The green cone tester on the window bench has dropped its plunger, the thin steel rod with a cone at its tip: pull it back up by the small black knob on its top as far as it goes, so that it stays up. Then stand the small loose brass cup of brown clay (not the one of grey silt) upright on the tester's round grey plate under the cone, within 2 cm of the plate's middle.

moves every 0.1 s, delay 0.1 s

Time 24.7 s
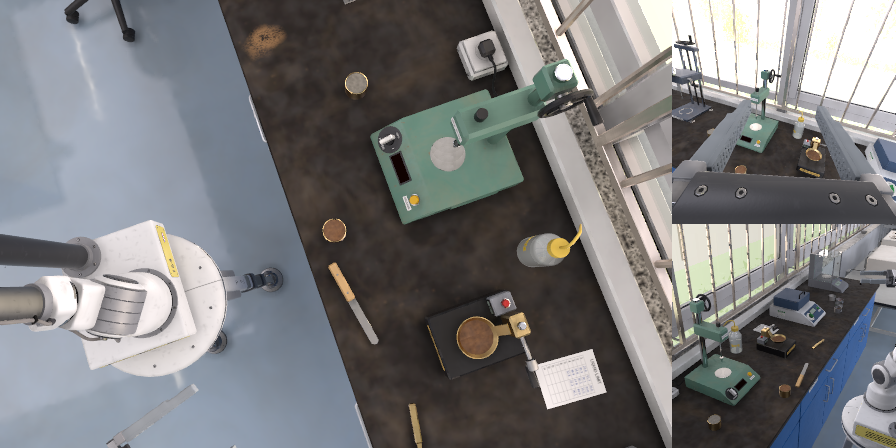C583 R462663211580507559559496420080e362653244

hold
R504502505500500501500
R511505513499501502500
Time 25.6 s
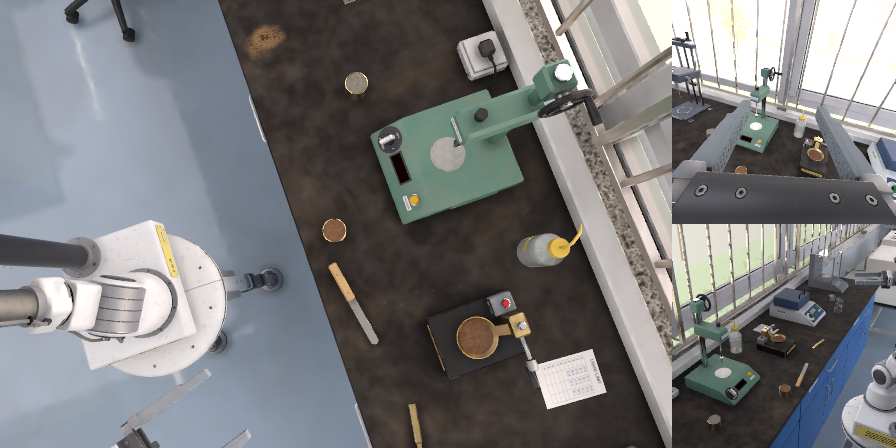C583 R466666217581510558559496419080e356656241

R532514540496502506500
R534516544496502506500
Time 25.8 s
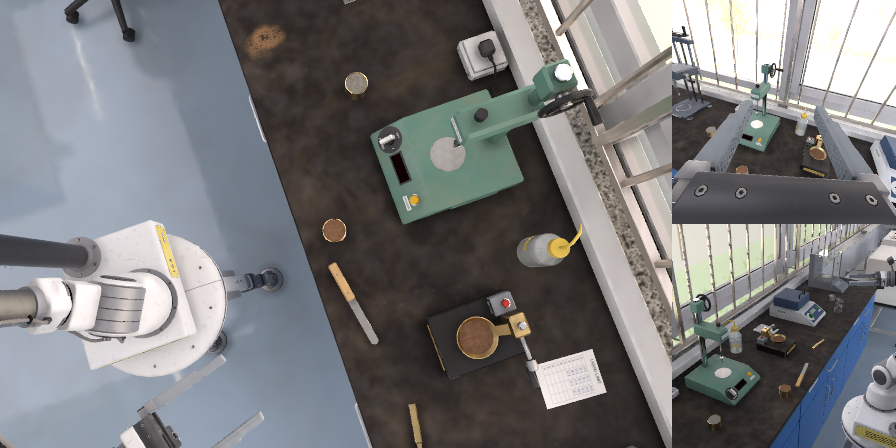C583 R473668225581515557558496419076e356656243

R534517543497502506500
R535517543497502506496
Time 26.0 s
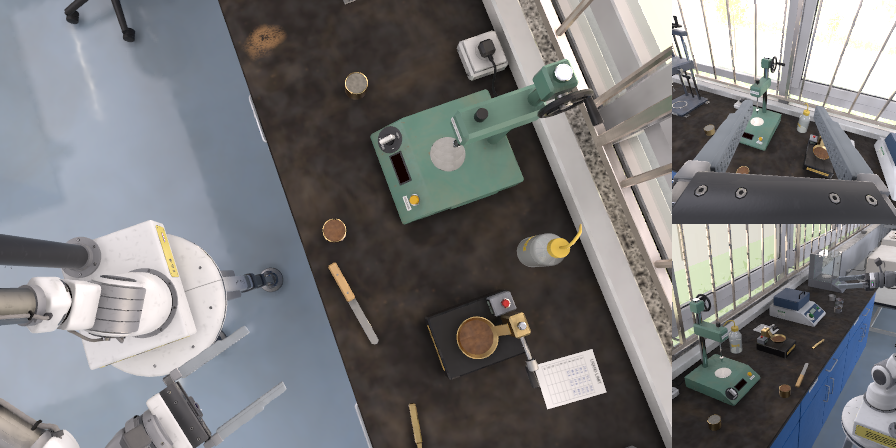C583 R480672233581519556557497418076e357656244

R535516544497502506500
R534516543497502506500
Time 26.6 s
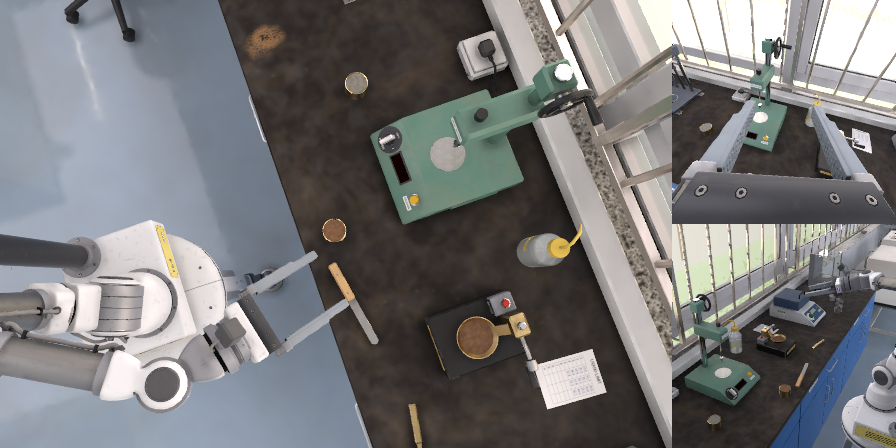C583 R502682261579535551554499416069e366652240

R535516544496502506500e535491492
R535516544496502506496e539491498
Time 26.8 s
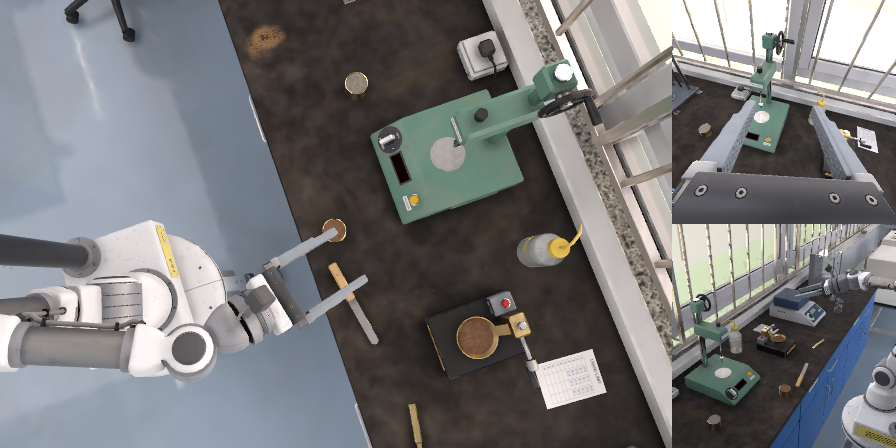C583 R508685268578538549553499415069e373650238

R534515543497502506500
R534515543497502506500
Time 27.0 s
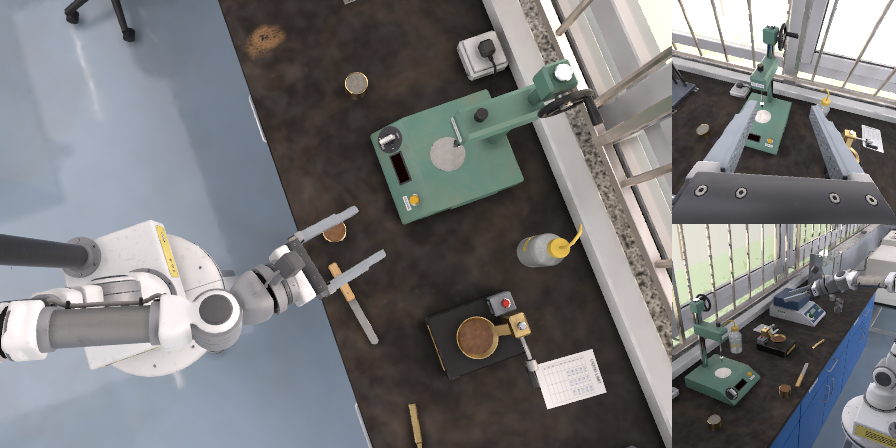C583 R515688276577543547552500415065e381648239

R534516543497502505500
R534516543497502505497
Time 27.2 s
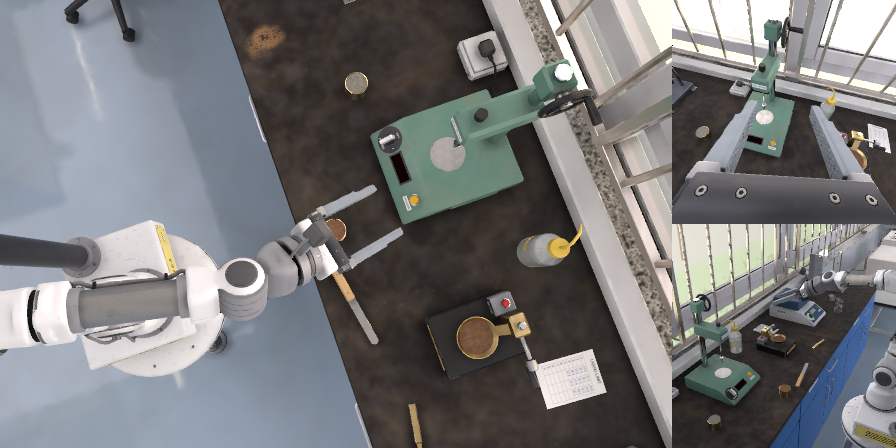C583 R523692287576548545551500414062e390647241

R534516542497502506500
R535515544497502506500
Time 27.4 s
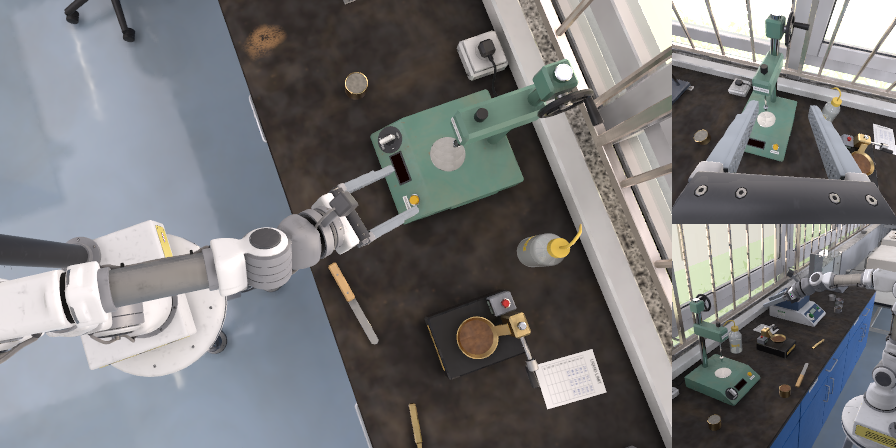C583 R529694293574551543550500413062e400647244

R534516543497502505500
R534517543497502505497
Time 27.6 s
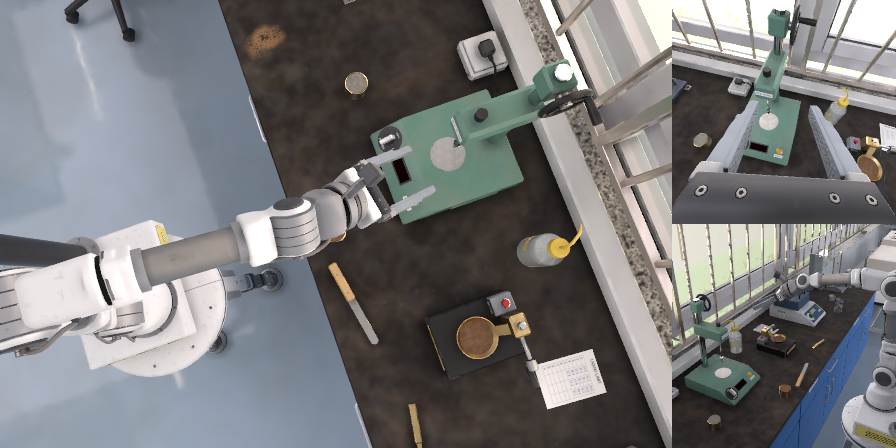C583 R536697302573555541549500413062e410649247

R535518540497502505500e546515529
R536520539498502505500e543519538
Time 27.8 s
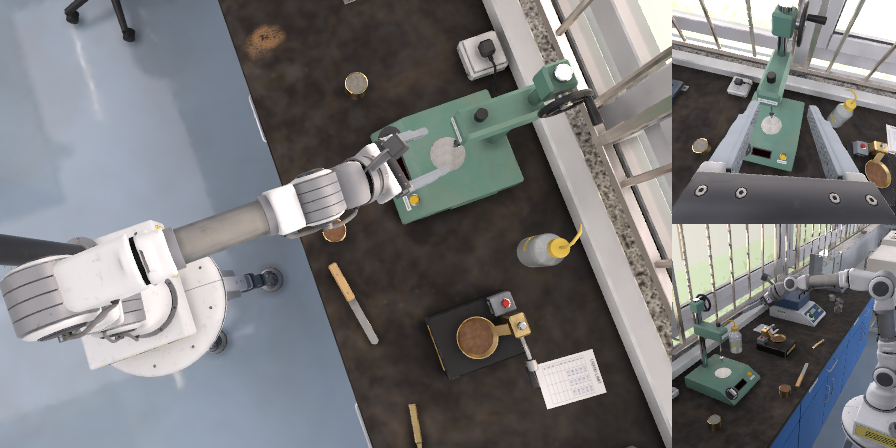C583 R545702312571559538548500412059e420652252

R535523536497502506500e539522543
R534525532497502506497e537526545
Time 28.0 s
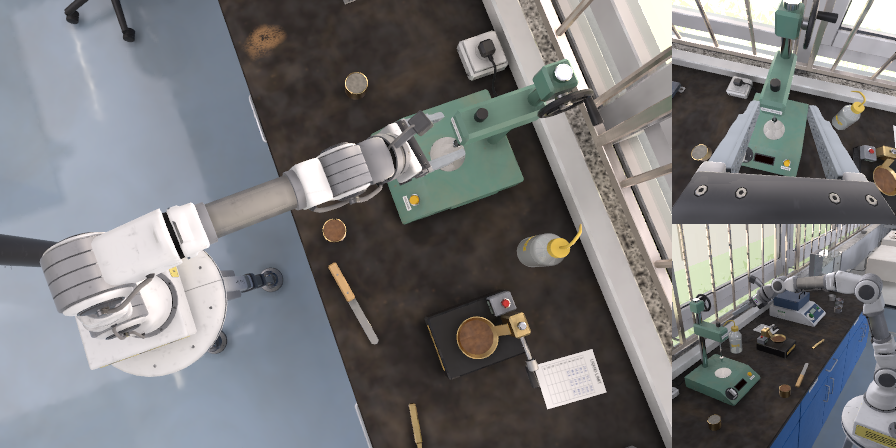C583 R550705318569562537547500412059e428656260

R528523524497502505500e529525538
R520519516498501504500e521522529
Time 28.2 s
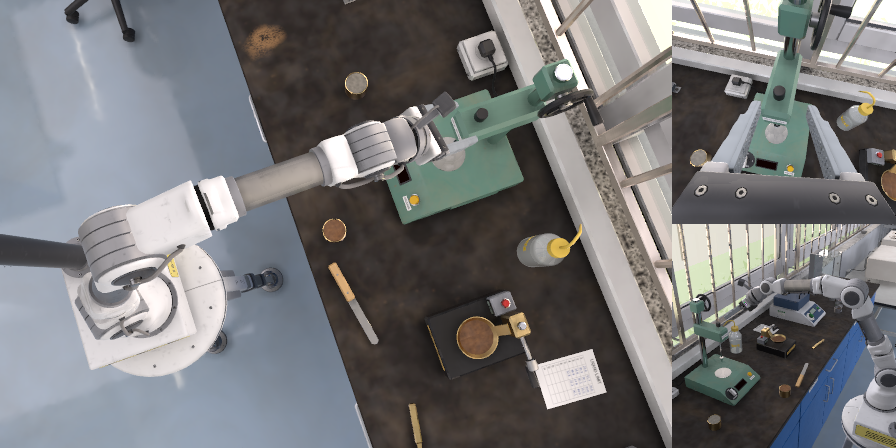C583 R556711323567566534546500411056e435661269

R511510508499501502500e512513516
hold
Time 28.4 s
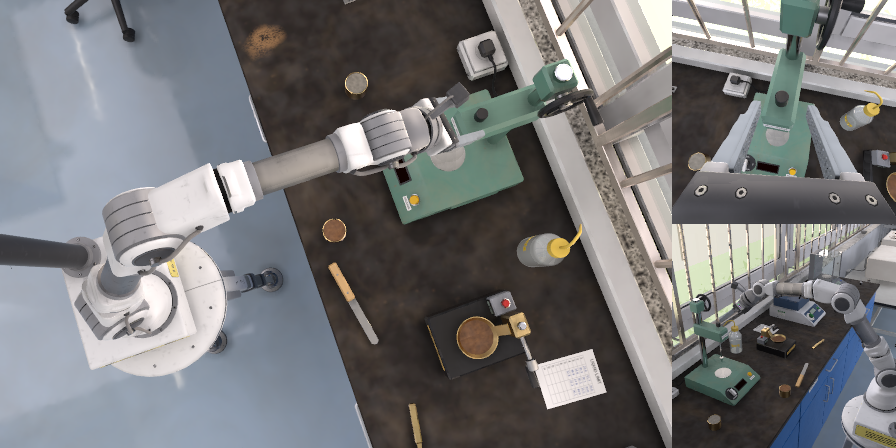C583 R559713325566568533545500411056e438665273

hold
R500500499500500500500
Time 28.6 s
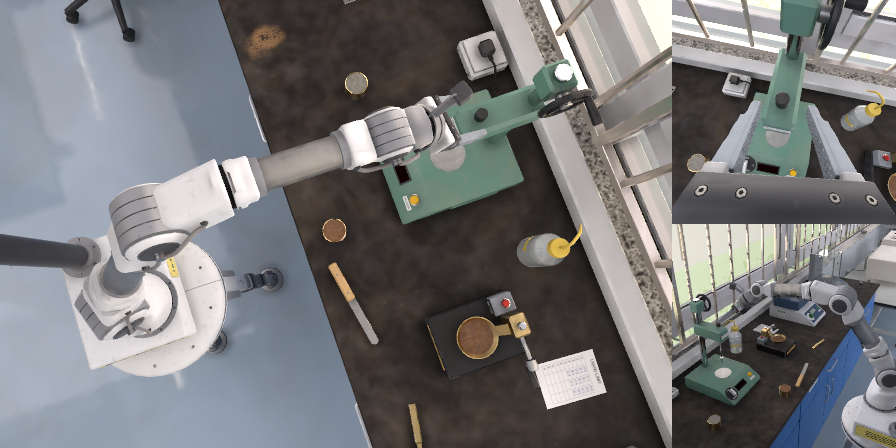C583 R559713325566568533545500411056e438665273

hold
hold
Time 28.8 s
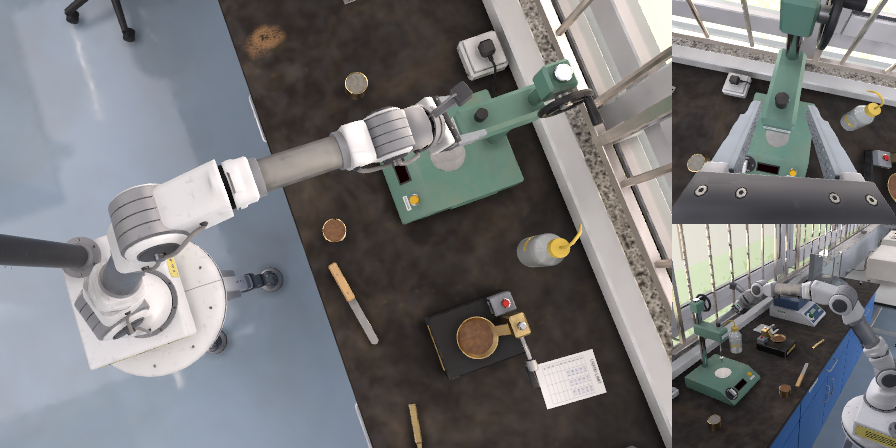C583 R559713325566568533545500411056e438665273

R505506503500500500494
R510514507500500500488e509510512
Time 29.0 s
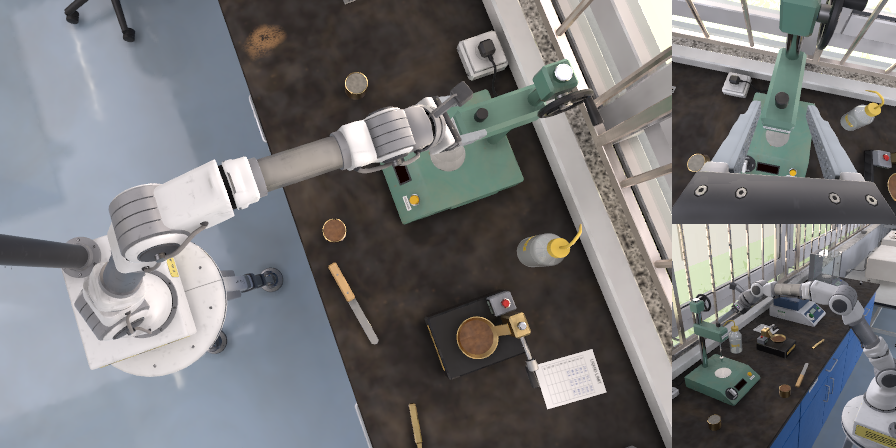C583 R560714325566568533545500411050e438665273

R515520510e512516517
R516520511500499500496e513518517
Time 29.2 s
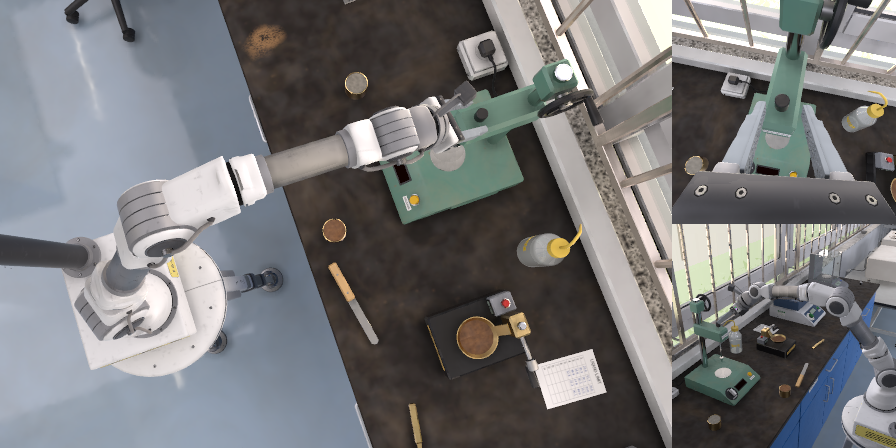C583 R562718327566568533545500411044e441668276

R515517509
R512513507
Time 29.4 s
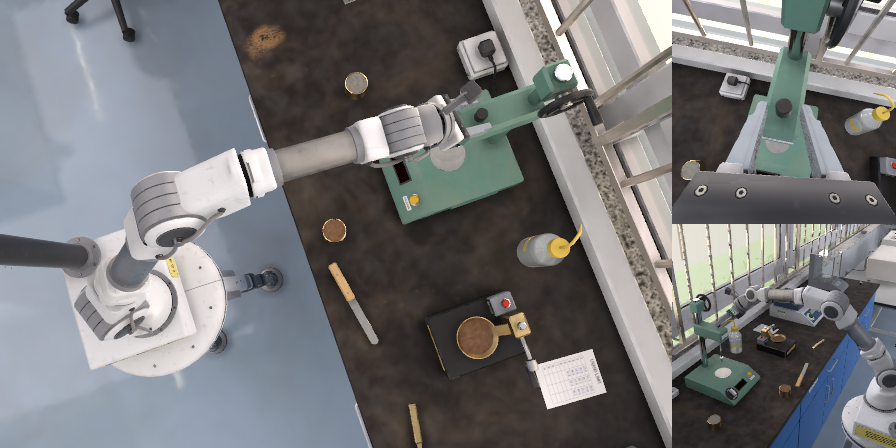C583 R566721329565568534546500411040e444672279

R507507504
hold
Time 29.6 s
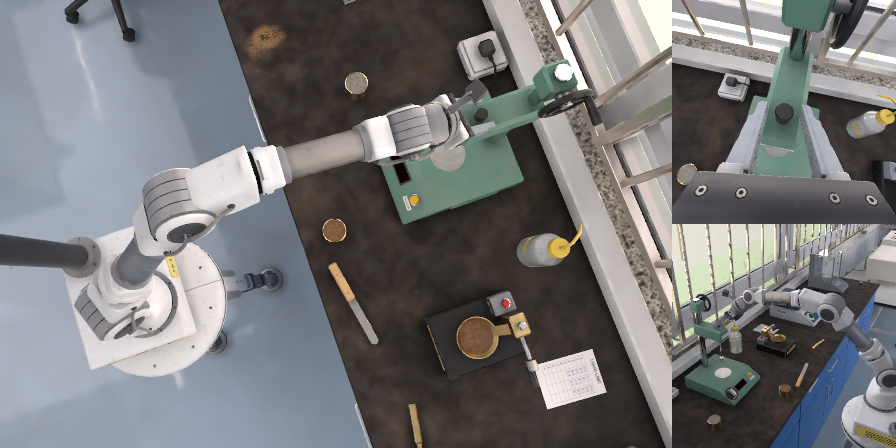C583 R567723330565568534546500411040e446674280

hold
R499499500500500500460
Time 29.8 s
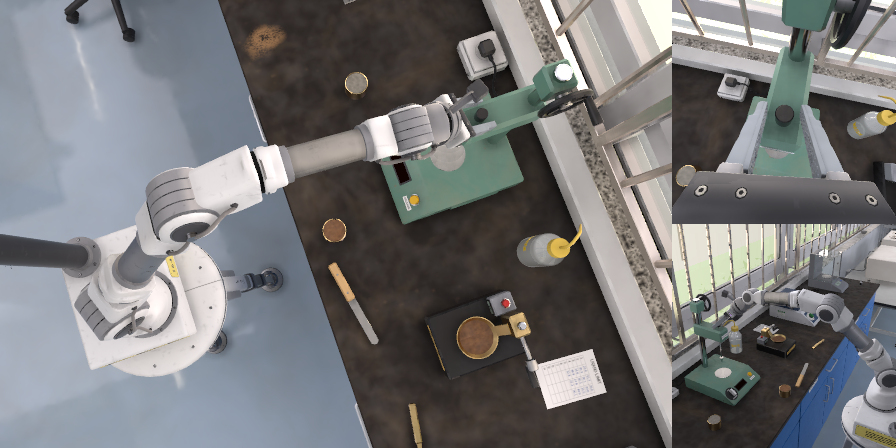C583 R567723330565568534546500411040e446674280

R500500500
hold
